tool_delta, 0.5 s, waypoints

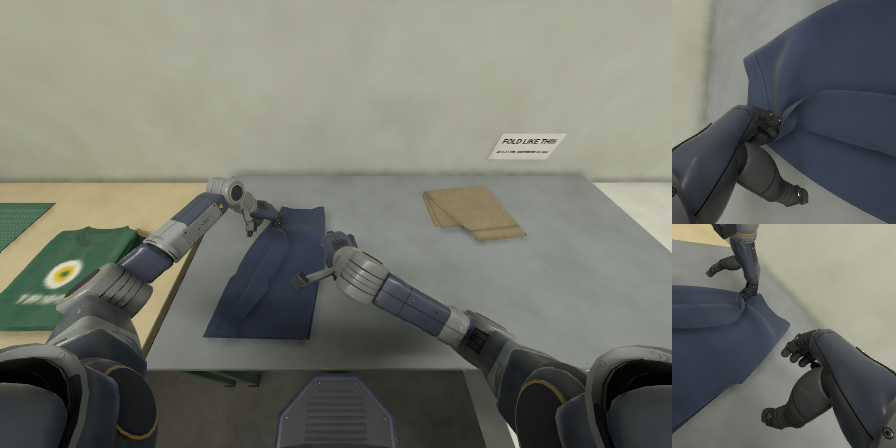R -11 516 306, -4 99 16, -26 -17 95, 75, tips 15 2 124, 21 91 125, 4 92 125, -13 92 122, -27 91 109. L -250 612 486, -32 95 1, -78 -26 -57, 84, tips 15 3 125, 21 -96 126, 3 -96 125, -13 -97 122, -27 -95 107. Base. Head 0 50. Camera 1493, 0 77 64, 100 0 0

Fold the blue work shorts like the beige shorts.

R500500500500500500501t500500500i500500500m500500500r500500500l499502500 L523536506500498502499t500499500i500500500m500501500r500500500l500497499 B500500500 E501500
